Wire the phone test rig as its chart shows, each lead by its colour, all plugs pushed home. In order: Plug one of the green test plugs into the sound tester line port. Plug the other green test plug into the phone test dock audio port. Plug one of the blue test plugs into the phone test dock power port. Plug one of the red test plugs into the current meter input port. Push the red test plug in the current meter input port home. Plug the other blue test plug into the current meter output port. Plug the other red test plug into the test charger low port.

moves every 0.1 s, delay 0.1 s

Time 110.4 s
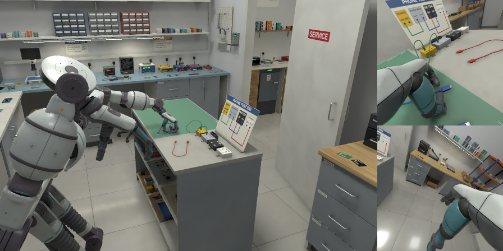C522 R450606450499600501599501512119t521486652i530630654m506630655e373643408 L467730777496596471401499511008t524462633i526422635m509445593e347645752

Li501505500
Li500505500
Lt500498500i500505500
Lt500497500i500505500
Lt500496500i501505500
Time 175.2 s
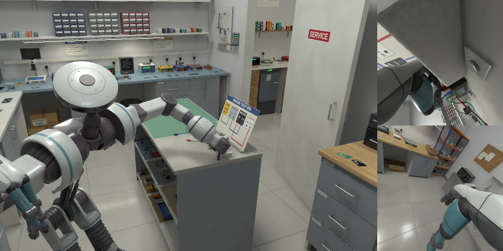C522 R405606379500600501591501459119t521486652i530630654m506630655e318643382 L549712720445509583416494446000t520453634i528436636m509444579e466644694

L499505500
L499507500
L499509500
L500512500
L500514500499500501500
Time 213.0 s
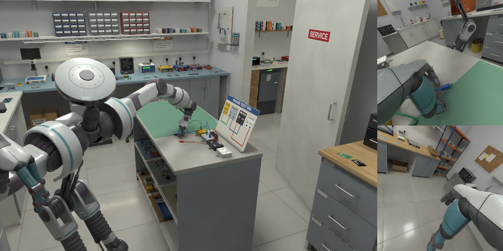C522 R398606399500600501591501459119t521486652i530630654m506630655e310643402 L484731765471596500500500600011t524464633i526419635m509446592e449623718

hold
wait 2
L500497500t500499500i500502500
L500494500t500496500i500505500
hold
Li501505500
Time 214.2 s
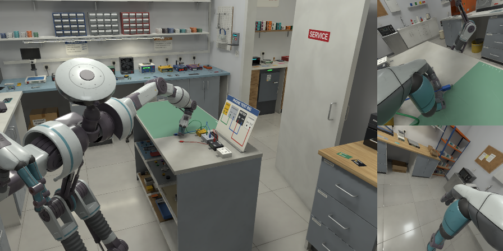C522 R398606399500600501591501459119t521486652i530630654m506630655e310643402 L484730765471596500500500600000t524457633i527431635m509446592e448621718

Lt500496500
Lt500496500
Lt500496500
Lt501497498i501504498
L500499500t501497498i501505498m500500498
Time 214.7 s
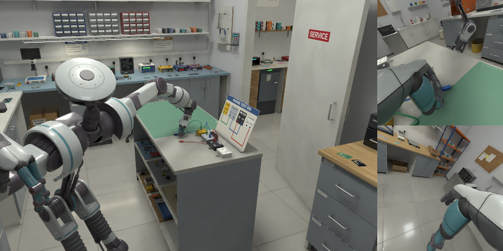C522 R398606399500600501591501459119t521486652i530630654m506630655e310643402 L484730765471596500500500600000t524453633i528434636m509446592e448621718

L500496500m500500497
L500492500m500500496
L500486500
L500481500
L500480500
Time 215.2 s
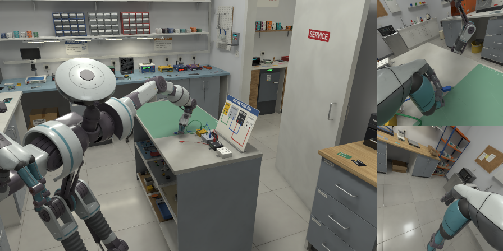C522 R398606399500600501591501459119t521486652i530630654m506630655e310643402 L484724765471596500500500600000t524454633i528435636m509446588e447617717

L500484500
L500490500
hold
hold
hold
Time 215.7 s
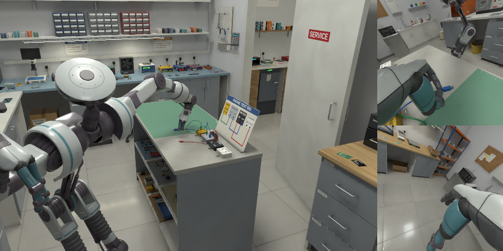C522 R398606399500600501591501459119t521486652i530630654m506630655e310643402 L484720765471596500500500600000t524454633i528435636m509446588e446614717

L498487498
L495471495500499499500
L494454490500498494500
L494448483500497489500
L497448477500496483500t501495498i501505498m500500499e456438490
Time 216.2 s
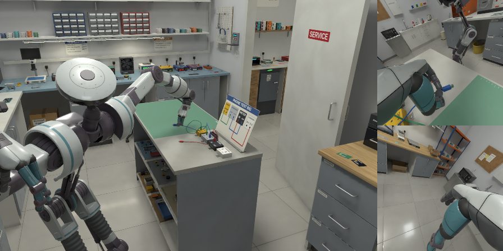C522 R398605399500600501591501459119t521486652i530630654m506630655e310643402 L483703761478598500498499600000t524454633i528435636m509446588e439595715

L501454472500495480500e448444489
L507461470500495478500t501494497i501506496m500500498e445453489
L511468468500495477500
L514476467500494476500t501492497i501507496m500500497
L516481466501494476500
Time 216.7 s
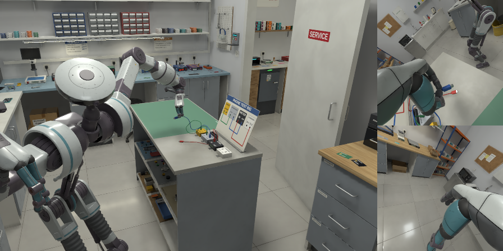C522 R398606399500600501591501459119t521486652i530630654m506630655e310643402 L490683743521598503487500599000t524454634i528435636m509446585e411571709

L519484466502494476500t501491496i502508495m500500498
L521487466502494475500
L524492466503494475500t501490495i502509494m500499498
L526495467503494475500
L528498467504495476500t501489494i501511493m500500498
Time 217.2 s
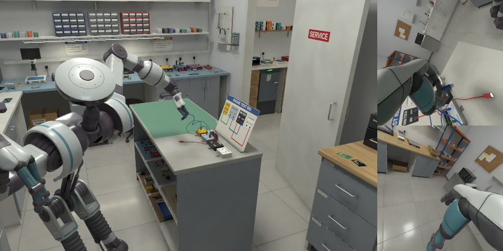C522 R398606399500600501591501459119t521486652i530630654m506630655e310643402 L502677727556582512477502597000t524453634i529435636m509445582e384571708

L530499469505495476500
L531501471505494478500
L530503474505495479500t502488493i502512492m500499498
L530505477505495481500
L530506480505496482500
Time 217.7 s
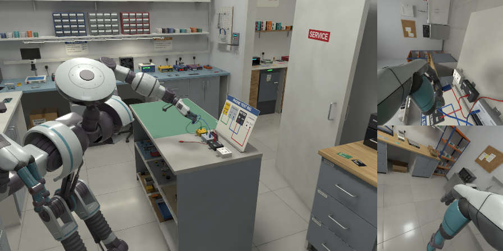C522 R398606399500600501591501459119t521486652i530630654m506630655e310643402 L518676713581554525469503595000t524453634i531435636m509444580e368596716

L530507482505496484500e494567517
L530507485505496486500e502563514
L529507488504496487500e507559511
L529507489504497488500
L529507491504497489500
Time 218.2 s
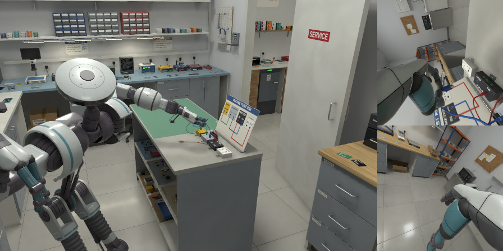C522 R398606399500600501591501459119t521486652i530630654m506630655e310643402 L536679706590528535463505593000t524453634i532436635m509444579e368629723

L531507495504497490500
L532508498504497491500
L533508499504498491500
L532507501503498494500
L529506504
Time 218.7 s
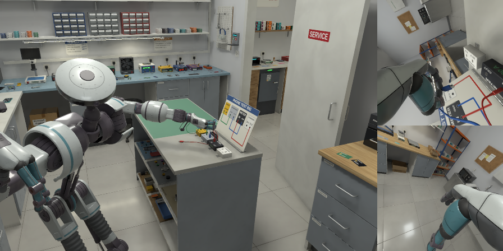C522 R398606399500600501591501459119t521486652i530630654m506630655e310643402 L551681706591513540459505591000t524453634i532436635m509444579e379658723

L519504504
L508502502
hold
hold
hold
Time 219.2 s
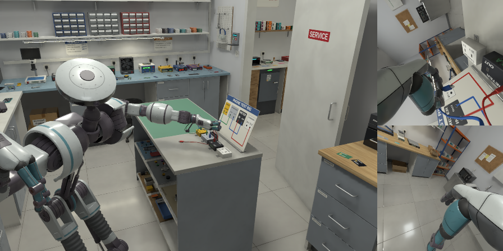C522 R398606399500600501591501459119t521486652i530630654m506630655e310643402 L555682707591513540459505591000t524453634i532436635m509444579e384659724

L500500500
hold
hold
hold
hold
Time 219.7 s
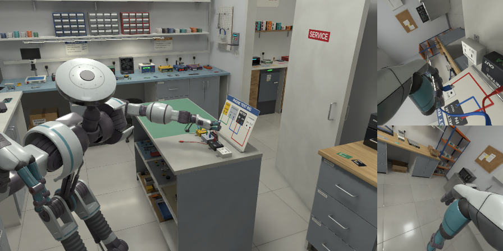C522 R398606399500600501591501459119t521486652i530630654m506630655e310643402 L555682707591513540459505591000t524453634i532436635m509444579e384659724

hold
hold
hold
hold
hold
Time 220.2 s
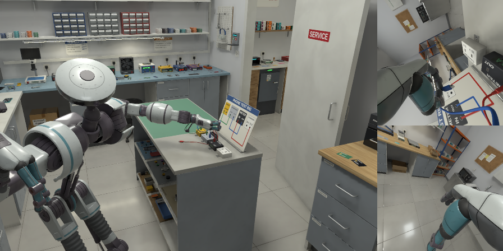C522 R398606399500600501591501459119t521486652i530630654m506630655e310643402 L555682707591513540459505591000t524453634i532436635m509444579e384659724

hold
hold
hold
hold
hold
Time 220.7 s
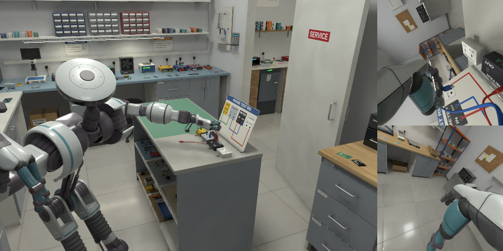C522 R398606399500600501591501459119t521486652i530630654m506630655e310643402 L555682707591513540459505591000t524453634i532436635m509444579e384659724

hold
hold
L502508500499501499500
L504518500t503482489i499516489
L505528500498502499500t504478487i500519487
L505532499498502499500i501520486m500500499
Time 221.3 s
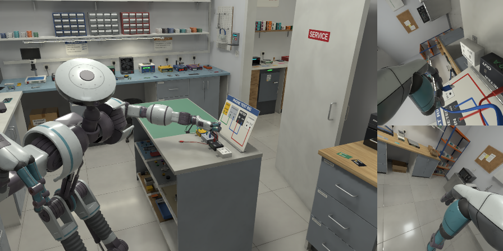C522 R398606399500600501591501459119t521486652i530630654m506630655e310643402 L557687707591512539460506591000t523453634i530436635m509444579e385666723

L503529500
L501520500499501500500t506479488i504519486e503510497
L500510499t505483490i503516489m500500499
Lt504487493i502512492m500499498
Lt504489494i502511493m500500499
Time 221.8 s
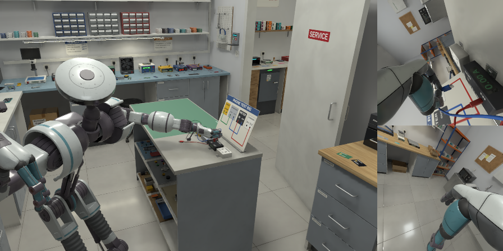C522 R398606399500600501591501459119t521486652i530630654m506630655e310643402 L558698706592512537462509592000t522453634i528436636m509444578e387672721

hold
Lm500500501
hold
L500501500
L499510500
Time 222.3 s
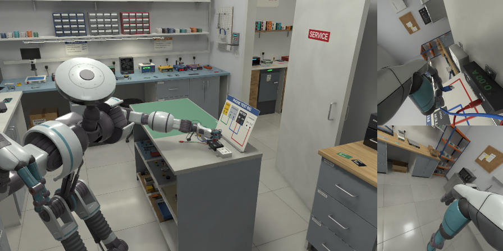C522 R398606399500600501591501459119t521486652i530630654m506630655e310643402 L558698706592513537462508592000t523453634i531437636m509444578e387672721

L499519500
L500522500
L500519500
L500512500
hold
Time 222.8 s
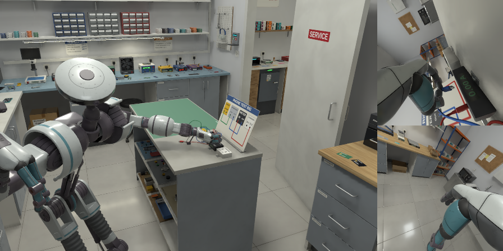C522 R398606399500600501591501459119t521486652i530630654m506630655e310643402 L558707706592512537462508592000t523453634i531437636m509444578e387678719

hold
hold
L501502499
L501503498
L501503498
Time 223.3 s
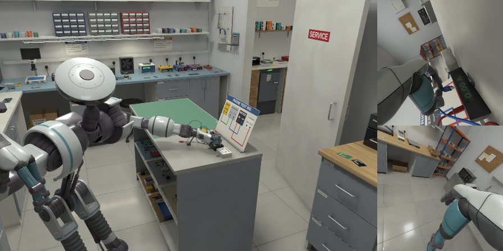C522 R398606399500600501591501459119t521486652i530630654m506630655e310643402 L558708706592513537462508592000t523453634i531437636m509444578e387679719

L501502499
L500503500
L500504500
hold
hold
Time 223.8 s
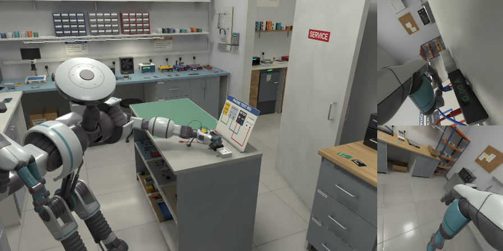C522 R398606399500600501591501459119t521486652i530630654m506630655e310643402 L558709705592512537462508592000t523453634i531437636m509444578e387680718

Lt503486493i500512492
Lt503484491i500514490
L499501501t504485492i501513491
L496501501t504489494i502510493
L493501502
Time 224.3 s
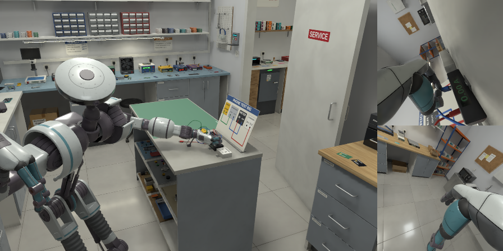C522 R398606399500600501591501459119t521486652i530630654m506630655e310643402 L558709706592513537462508592000t521453634i528436636m509444578e387680718

L491501503t504486493i501513492
L491503503t504484491i500514490
L493503503t505485492i500514491m500501501
Li501514491m500501502
Li503514490m500501502
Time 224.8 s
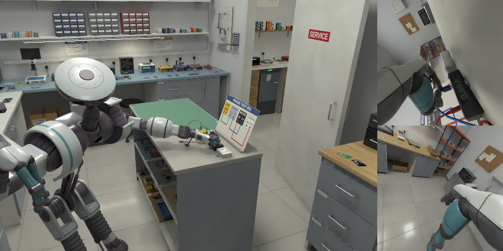C522 R398606399500600501591501459119t521486652i530630654m506630655e310643402 L554709707592512537462508592000t520453634i528436636m509444579e384679718

Lt506484491i503515489m500500502
L500503501m500500502
L500506501t506483491i503516489
L500509501t506483490
L499508501t507482490i503517488
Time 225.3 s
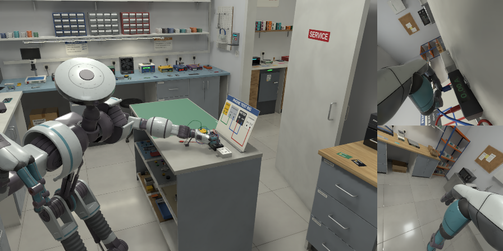C522 R398606399500600501591501459119t521486652i530630654m506630655e310643402 L555709706592512537462508592000t520453634i528436636m509445582e384680718

hold
hold
Lt507481489i504518487m500500499
hold
L500507502500499502500t507480488i504519486
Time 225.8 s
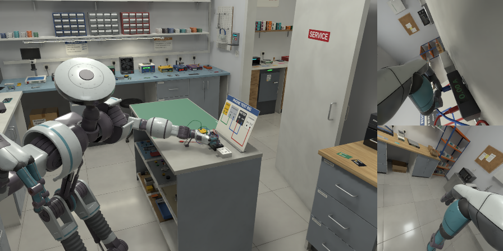C522 R398606399500600501591501459119t521486652i530630654m506630655e310643402 L554710707592512537462508592000t519453634i528436636m509445581e384680718

L500509502500499503500
L500511502500500504500t508479487i505520485m500500499
L500511503500500504500
Lt508478486i505521484
L500509502
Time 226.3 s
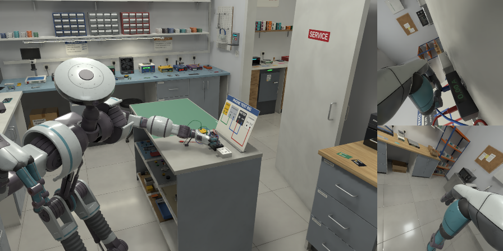C522 R397606398500600501591501459119t521486652i530630654m506630655e310643402 L554711707592516537462506592000t519453634i528436636m509445580e385675720

hold
hold
L500504502t508480488i505518486
L500500502t506492494i502505493m500501505
L500499502t504506499i499489498m500502510
L498498501t503512501i498484499m499501510
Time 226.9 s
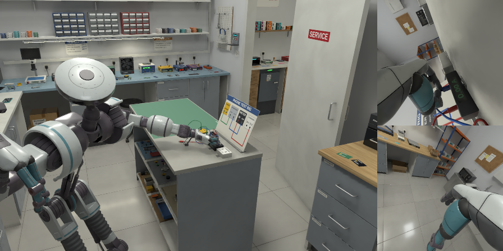C522 R398606399500600501591501459119t521486652i530630654m506630655e310643402 L555711707591517537461506592000t521453632i528433634m509446585e385674720

L486494497t503514503i497484501m499499508
L473486493t501508500i498492501
L458479492t501502499
L450475494i500501500
L455476498499502504500
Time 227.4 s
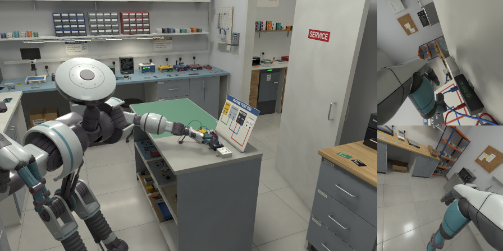C522 R398606399500600501591501459119t521486652i530630654m506630655e310643402 L535702704591518537461506592012t524465633i526419635m508445593e369668718

L465480500497504508500e476439506
L471483501496505510500e485436505
L473484502496505511500e488437502
L474484502496505512500e493434500
L474482501496506513500e497435498
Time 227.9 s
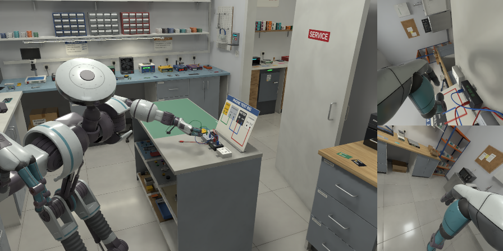C522 R398605399500600501591501459119t521486652i530630654m506630655e310643402 L520694704588538527468505595012t524465633i526419635m508445593e359634720

L473484502496506513500e498438494
L472482503496506515500e500437490
L471481504496507518500e503438488
L469478504496508520500e505441486
L465477505496509523500e507446485
